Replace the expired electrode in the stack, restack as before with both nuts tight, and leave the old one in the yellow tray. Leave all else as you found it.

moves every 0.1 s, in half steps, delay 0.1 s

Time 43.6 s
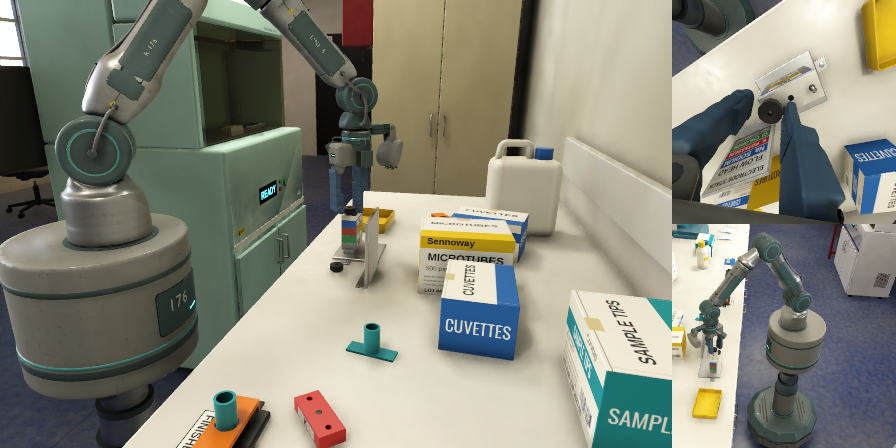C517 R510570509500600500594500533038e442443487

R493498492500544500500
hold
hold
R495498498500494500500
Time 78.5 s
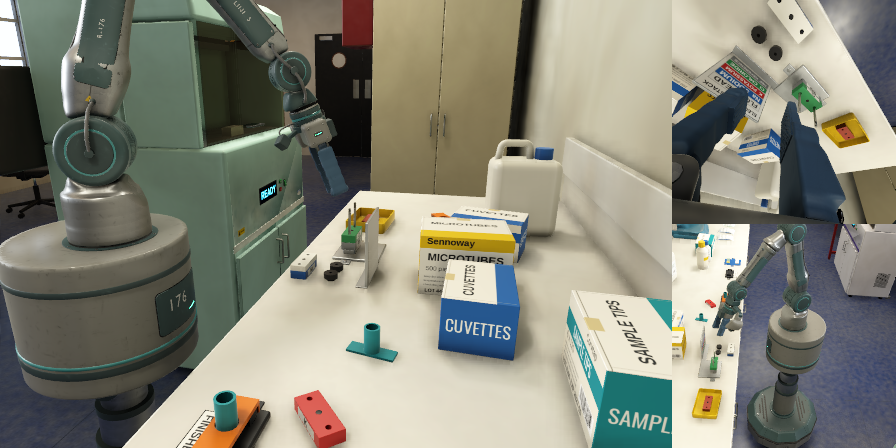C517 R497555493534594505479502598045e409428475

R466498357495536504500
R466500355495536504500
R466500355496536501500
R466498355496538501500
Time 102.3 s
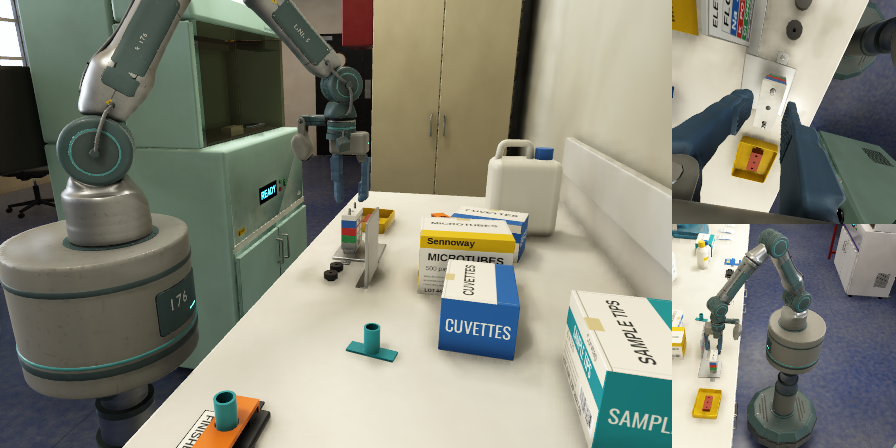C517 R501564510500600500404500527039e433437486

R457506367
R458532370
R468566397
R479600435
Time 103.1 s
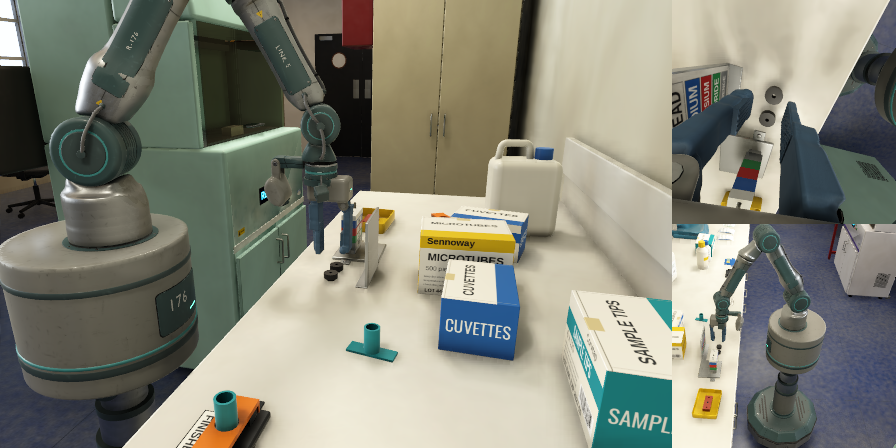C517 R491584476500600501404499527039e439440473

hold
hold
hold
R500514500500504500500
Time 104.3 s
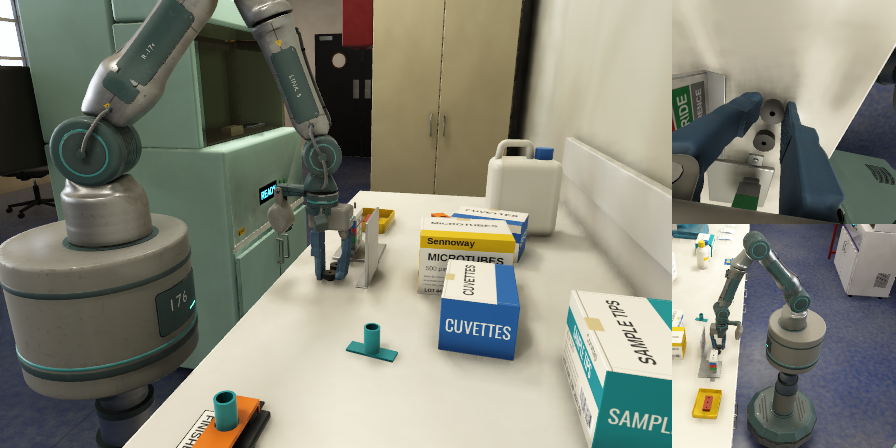C517 R492596476500600500405500531028e450447474

hold
hold
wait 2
R498472501
R498440501
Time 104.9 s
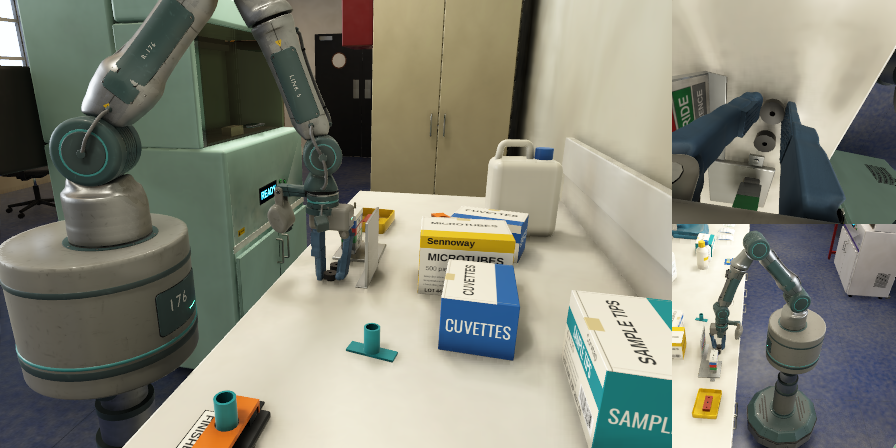C517 R492596476500600500405500531028e450447473

R497404499
R498386501
R504372511
R509374531
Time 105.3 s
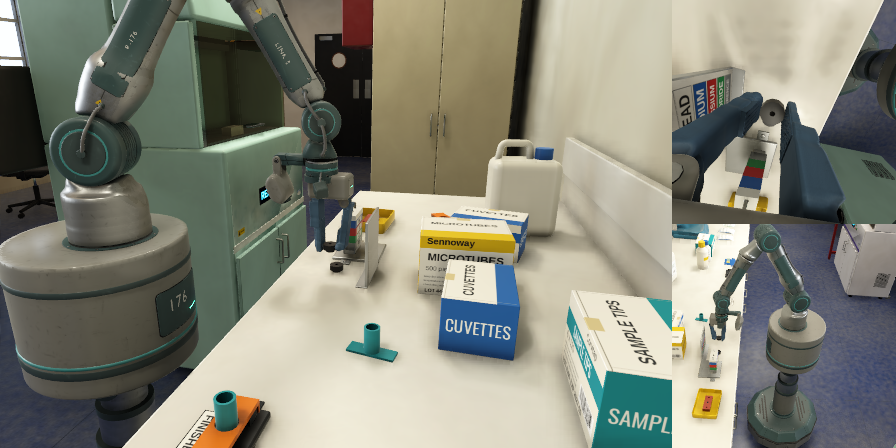C517 R492574476500600500405500531028e432436473

R520402567
R532438603
R540478626
R540502626
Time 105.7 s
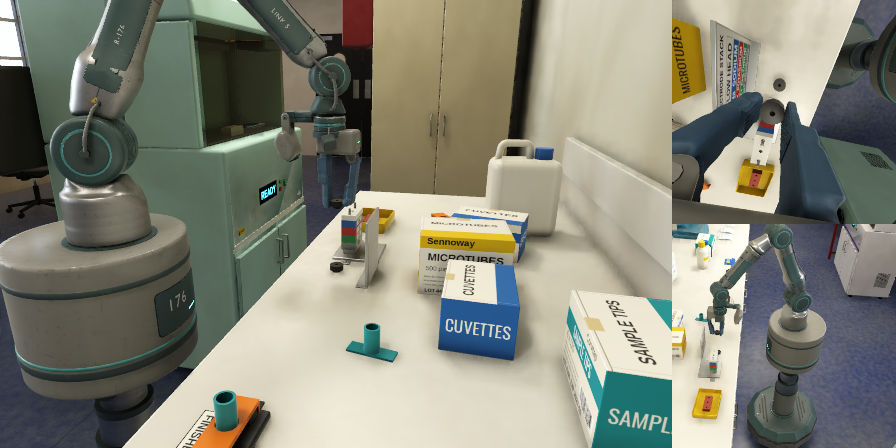C517 R498560494500600499405500531028e428434479

R528522596
R516532562
R506526528
hold
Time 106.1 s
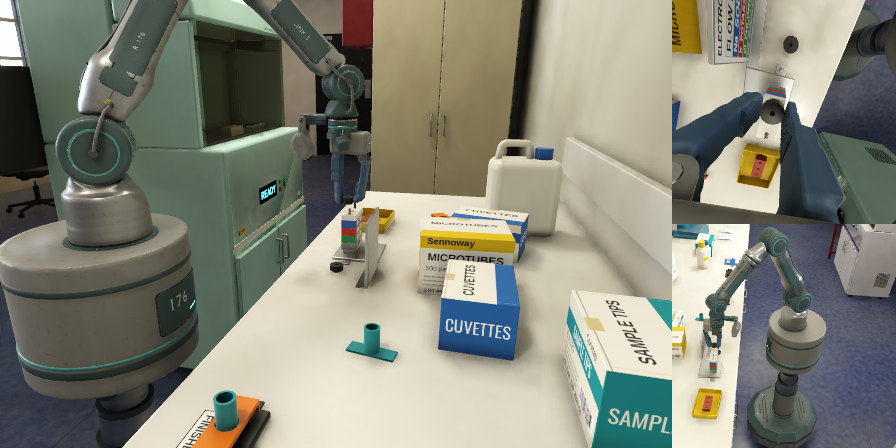C517 R502565508499600499405500531028e434438485

hold
hold
R497500499
R497504499
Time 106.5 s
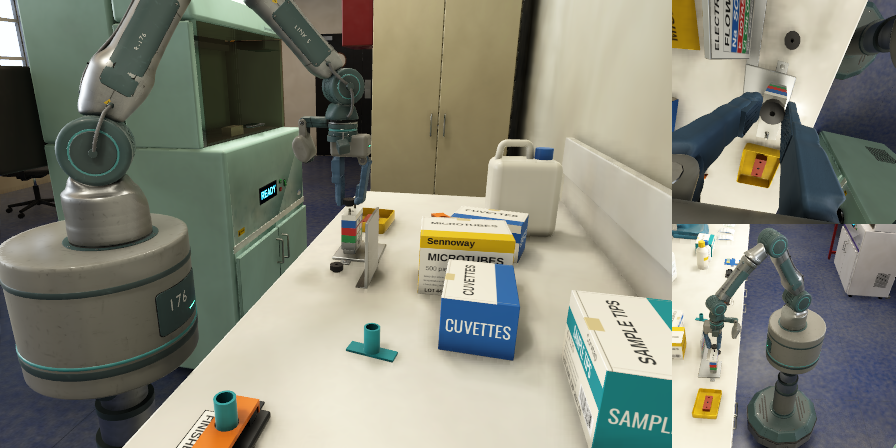C517 R503566508500600500405500531028e435438486

R497508499
R497510499
R499508498
R497508499
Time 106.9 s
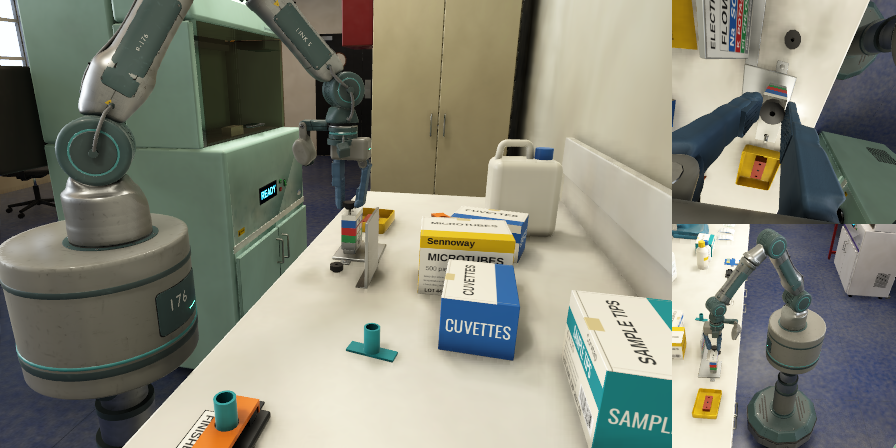C517 R503568508500600500405500531028e436439486

R497508497
R497508497
R497506497
hold
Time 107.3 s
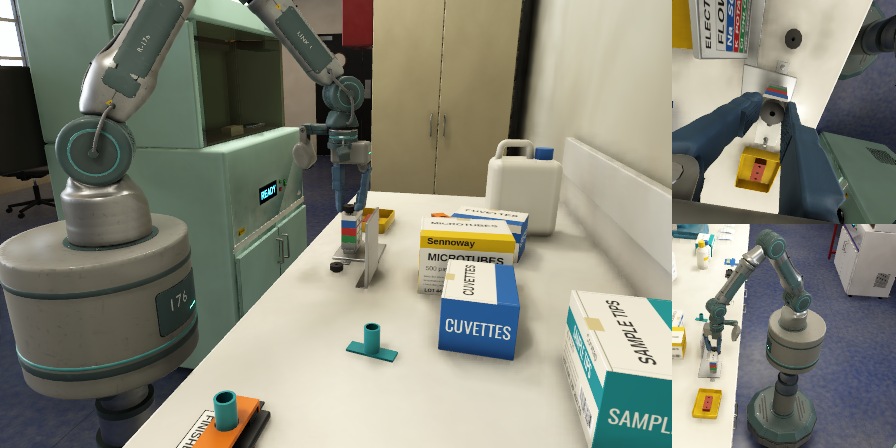C517 R503570508500600500405500531028e437440487

hold
R498498501499526498500
R499498504499556498500
R503500508502588499500
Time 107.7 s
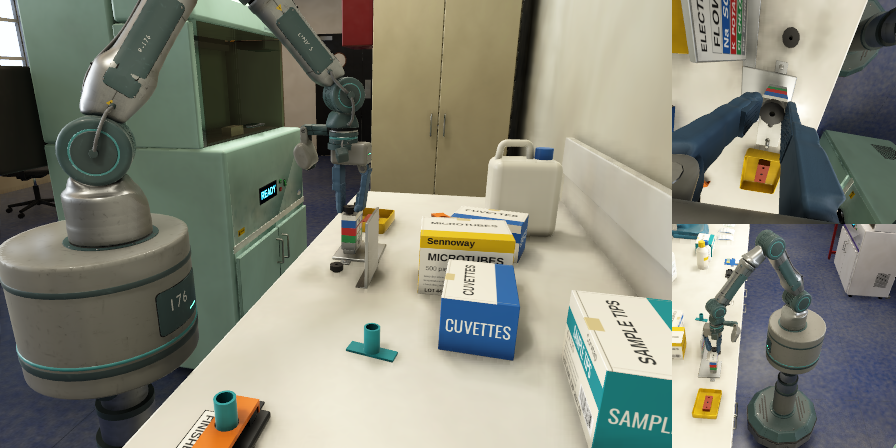C517 R503570509500600500409500541028e437440487

R505500509502608499500
R509500507502620499500
R510500505502624499500
R511500502501624497500
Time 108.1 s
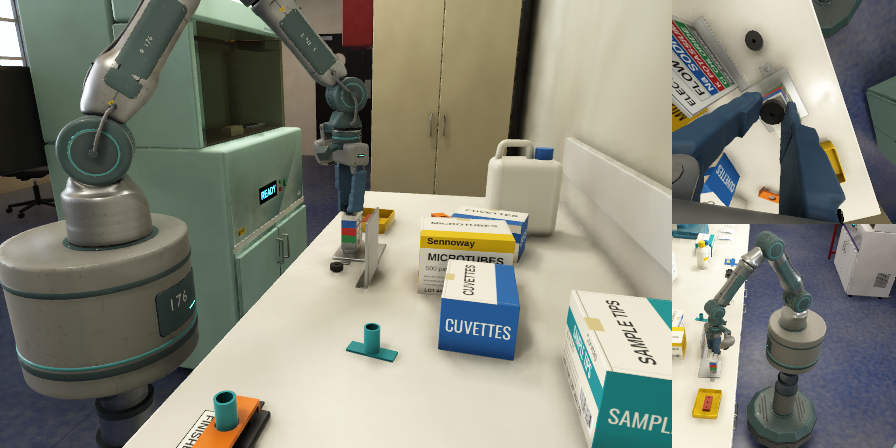C517 R505570511500600500460500592028e438441488

R512500498501624497500
R513500493502624499500
R512500492502624499500
R511500488500624500500
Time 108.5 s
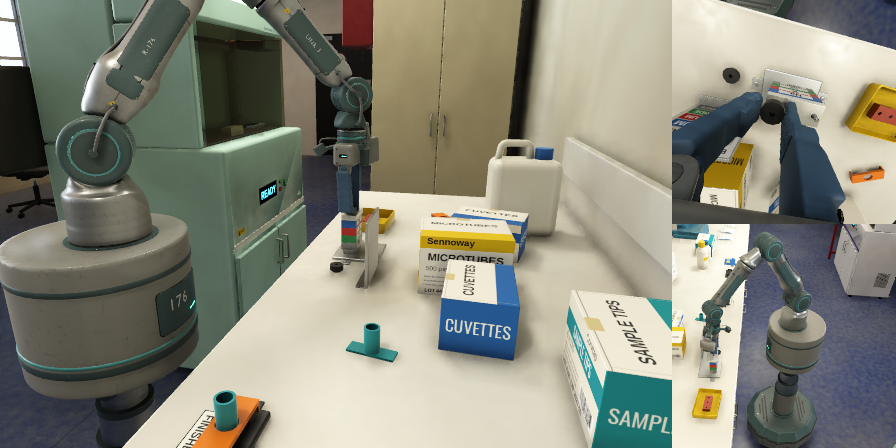C517 R508570511500600500543500590028e440442488

R507500485500624500500
R505500483499624498500
R502500482499622498500
R498500482500622500500
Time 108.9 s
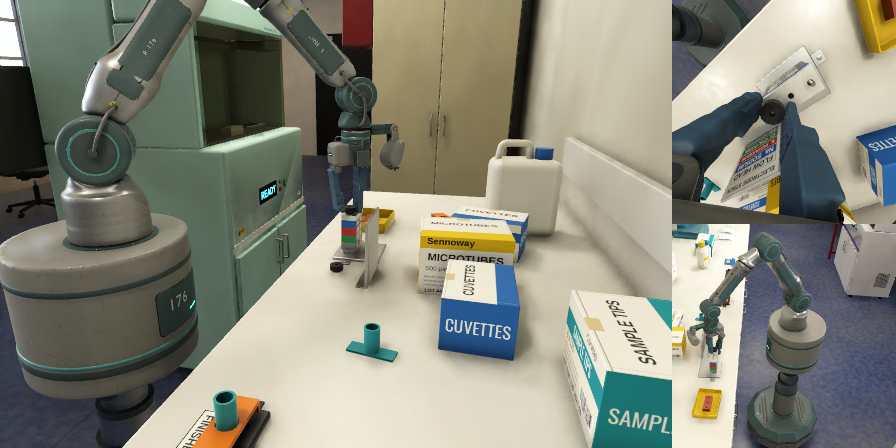C517 R510570509500600500596500526028e441443487

R495500480500624500500
R491500480500624500500
R490500482500620500500
R488500485500602500500
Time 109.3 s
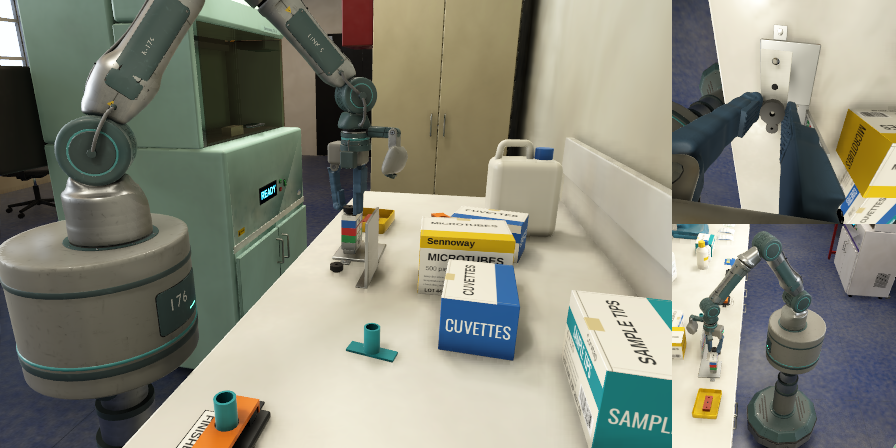C517 R509570506500600500583500445028e441442486

R488500489500578500510
R491500493500544500500
hold
hold
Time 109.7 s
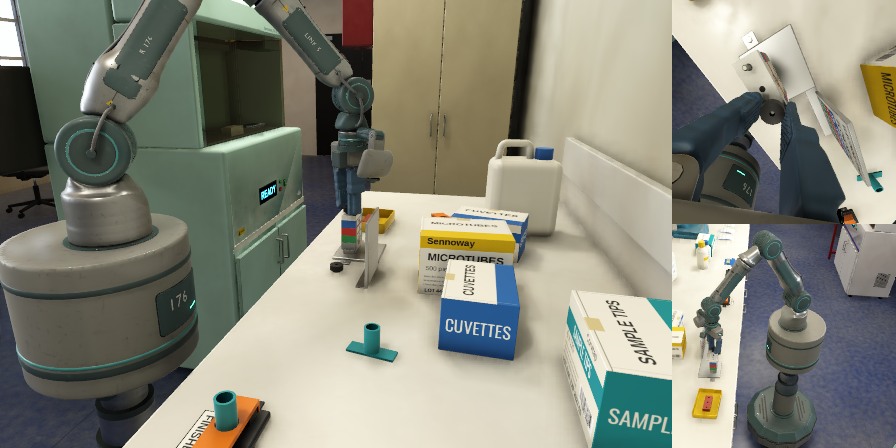C517 R508570504501600500549500413034e440441485

R497496499500494500500
R502496499500472500500
R508496499500444500500
R511498502500412500500
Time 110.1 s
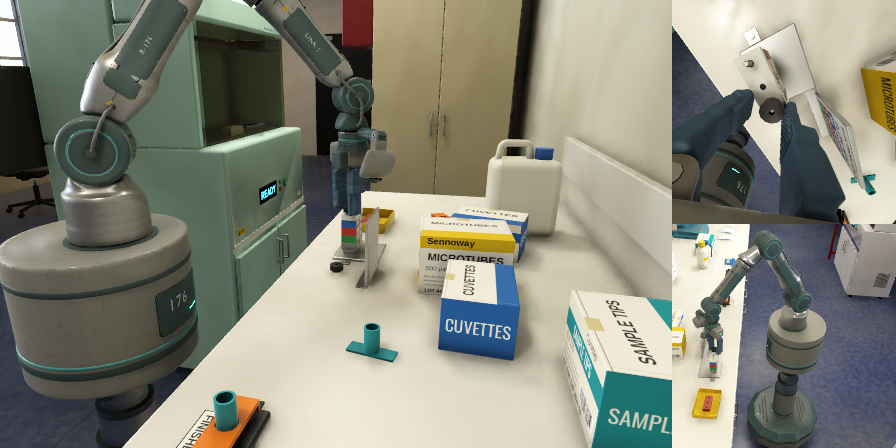C517 R508570504500600500559500420038e440441485

R510498509498388501500
R505498515499376498500
R502496518499372498500
R496496518500372500500
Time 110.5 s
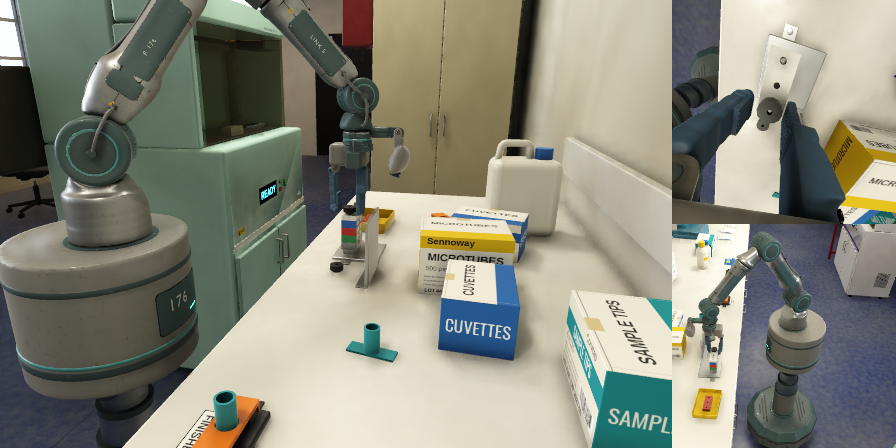C517 R510570506500600500599500483038e442443486

R493496517500374500500
R489498517500374500500
R486496514500374500500
R482496510500372500500
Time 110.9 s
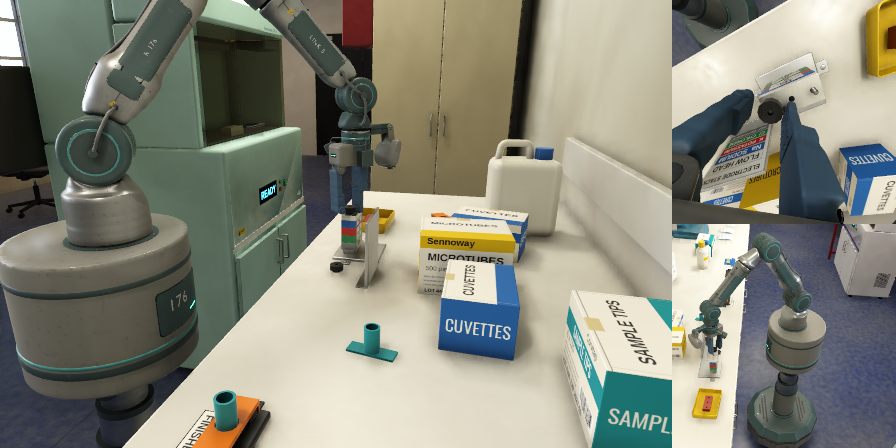C517 R509570510500600500576500565038e441443488

R481496507500372500500
R478498504500372500500
R478498499500374500500
R479498495500374500500
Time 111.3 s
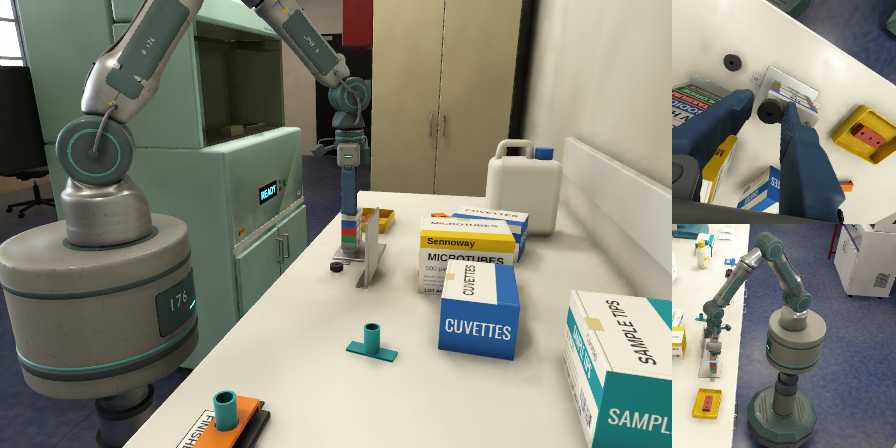C517 R506570512500600500498500600038e439442489

R480496490500374500500
R480496486498372501500
R484498484498372501500
R490498482498372501500
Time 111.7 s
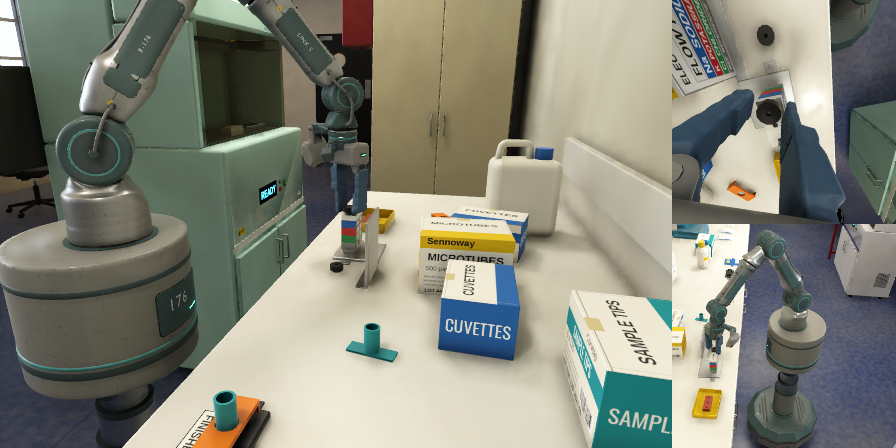C517 R502570510500600500422500562038e437440488

R493498479500374500500
R496496478500374500500
R501496478500374500500
R506498481498372501500
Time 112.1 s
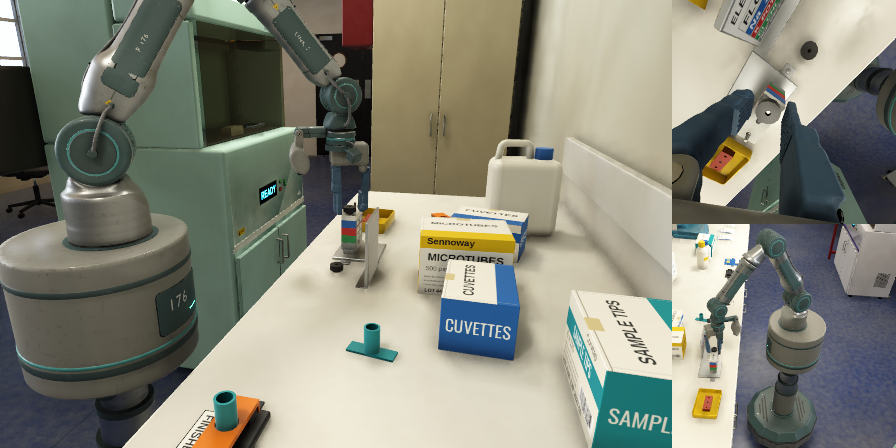C517 R502570506500600500402500480038e436439486

R509498482497372499500
R512498485499372498500
R513496489500376500500
R513496495498396501500
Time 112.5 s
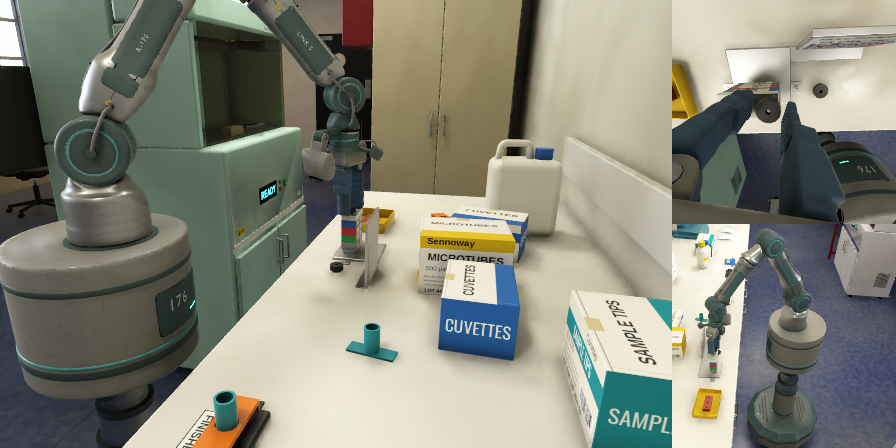C517 R504570503500600501454501411038e437440485

R511498500497420499481
R505498502499454498500
hold
R497496499
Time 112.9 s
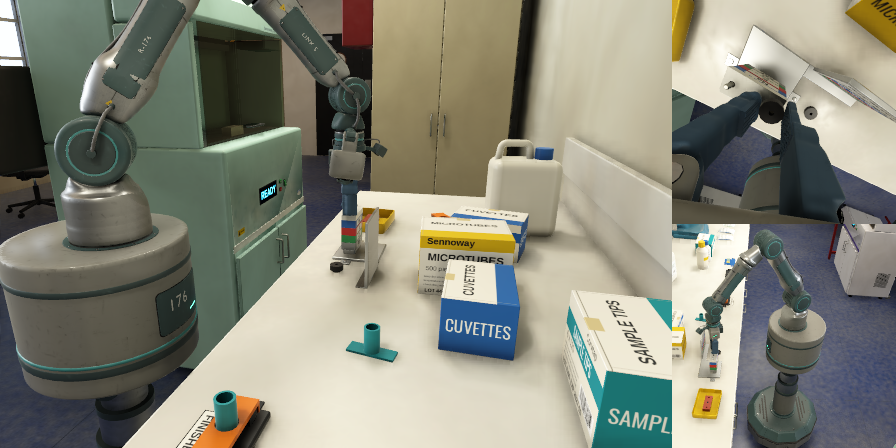C517 R506570504500600500500500400028e439441485

hold
hold
R492496496502528499500
R489496498502558499500
R485496499502592499500
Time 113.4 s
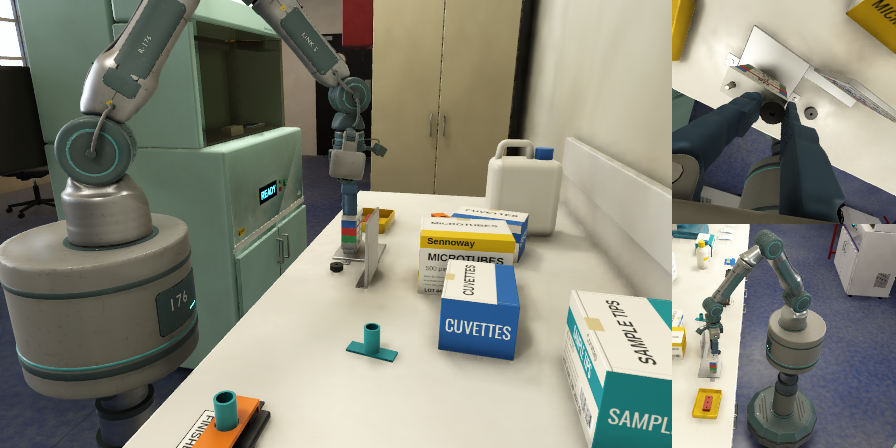C517 R506570504500600500495500400028e439441485

R484496502503614501500
R483496506503626501500
R486496507502630499500
R489496510502630499500
